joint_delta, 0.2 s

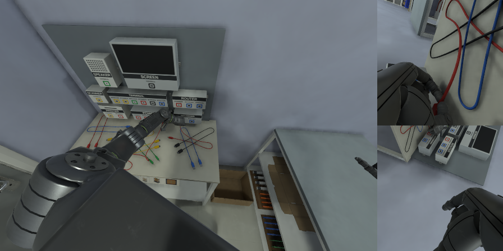R joints 1 42 27 118 84 -67 -102, 500 -361 1254, 90 -8 -42, 9 100 0, 61, tips 13 -11 103, 13 89 104, 5 37 63, -9 34 56, -18 33 50. L joints 33 35 -28 42 91 -43 -112, 600 382 908, 44 20 -88, -41 91 0, 0, tips 16 -31 89, 16 -44 91, 6 -37 54, -8 -33 49, -18 -32 44. Torso joints 931. Base. Head 30 50. Camera 118 37 1597, 56 32 -76, 50 -87 0

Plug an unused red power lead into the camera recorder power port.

R504501494497498501501499t500500500i501500500m500499500r500500500l500500500 L532481506438508489459500t500494497i501507496m500499498r500499498l500499499 B500500500
